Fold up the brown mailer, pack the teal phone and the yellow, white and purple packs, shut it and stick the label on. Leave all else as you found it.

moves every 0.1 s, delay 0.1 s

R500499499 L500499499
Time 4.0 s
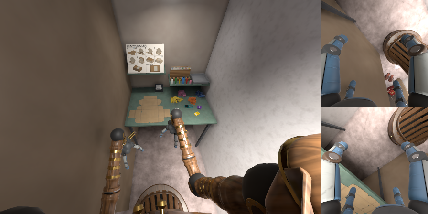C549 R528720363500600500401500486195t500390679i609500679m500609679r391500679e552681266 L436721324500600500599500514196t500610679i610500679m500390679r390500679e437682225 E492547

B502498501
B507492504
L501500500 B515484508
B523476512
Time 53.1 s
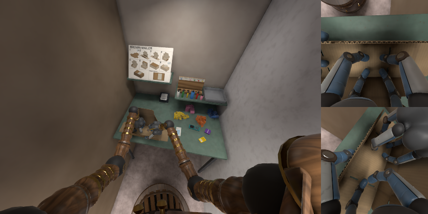C549 R475735382440575529539495592140t500415677i487500656m507575679r452503678e550681263 L445742390500600501416500447050t500535679i534500679m501465679r466500679e438668285 E492547

L497471495501500500500t500509500i512500500m500483500r486500500
L496461494502500500500t500502500i502498499m499501499r495501499
R501500495499501502500 L495461494502500500500i497498499m499508499r503502499
R503496496500501503500 L494464496502500501500m499509499r505502499
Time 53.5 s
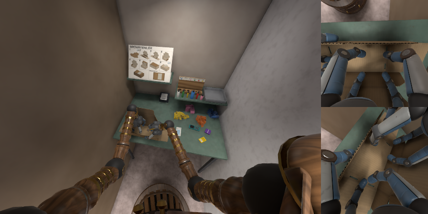C549 R475734382441575529539495592140t500415677i487500656m507574680r451501678e550681262 L444731387500600502415501447083t500548679i549502679m501445680r449498679e437670281 E492547

R504493497500501504500t500501503m493504499r498501501 L493466497502501502500t500499500i498499500
R504490496500501503500t500505504m490508498r499504501 L492467497r503500500
R509490488501503502500t500508505m489510497r502507501 L485475494501503500500
R515493478501505502500t500505504m491508497r502503500 L480485491500506499500m500501500r501500500
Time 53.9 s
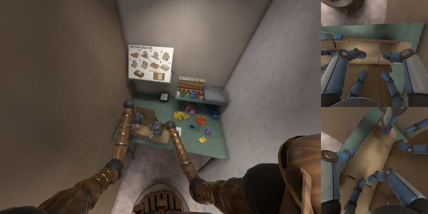C549 R476731380438572530541497591144t500415679i487500656m499578679r446500679e552682259 L441715386498600505415501447073t500546679i546500679m500453679r453500679e436670281 E492547

R519496472501507501500t500499502m498502499r501499500 L495493486499507499500
R522498472500507501500t500493498m506495501r500497499 L516497484500506499500
R527500478500504501500 L528500485500504500500
R531501484500502500500 L532501488499503501500
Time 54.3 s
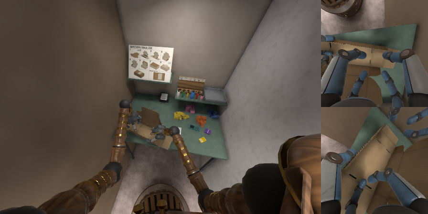C549 R484729370440571536549497587149t500415682i487500656m494583677r448501679e563682246 L440711381501600506410503456072t500546679i546500679m500454679r454500679e436672277 E492547

R532501489 L534500491
R533501491 L533500492
R534501491e514497488 L533500491
R533500491 L530500491500500499500
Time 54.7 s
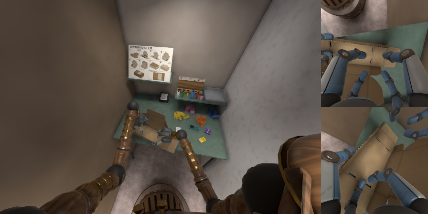C549 R498729364440571537551497586150t500410680i487500656m498580678r448500679e569682238 L454711377500600505409502458072t500546679i546500679m500454679r454500679e439673275 E492547

R533500491 L513500496500500498500
R531502492 L492503502499500496500
R522507495500500498500 L475514509497500493500
R511511497499500497500 L469525514496501490500
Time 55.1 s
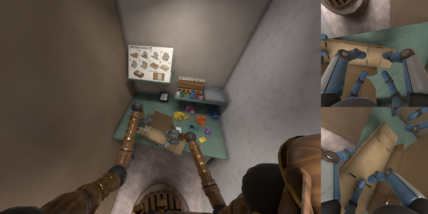C549 R512730361440571537551497586150t500410680i487500656m498580678r448500679e574680232 L460712376502600505409504458072t500546679i546500679m500454679r454500679e440673275 E492547

R504510498499500497500 L473528516496501490500
R501508499 L481527515497500491500
R499507499500500498500 L487526513497500491500
R499507498499500498500t500508498m502496502 L488524512498501492500
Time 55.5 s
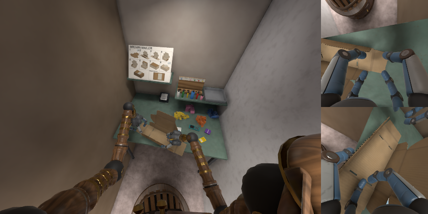C549 R516734360443573536550497586149t500411680i487500656m499580678r450500678e575680231 L450724382516599498410514458072t500546679i546500679m500454679r454500679e436670280 E492547

R498506499t500510497m504494502r493500502 L492514508499501495500
Rt500509497m504493503r490499503 L497504502
R498504499501500501500t500505499m503493502r486498503
R498504499t500500502m501493500r483498503
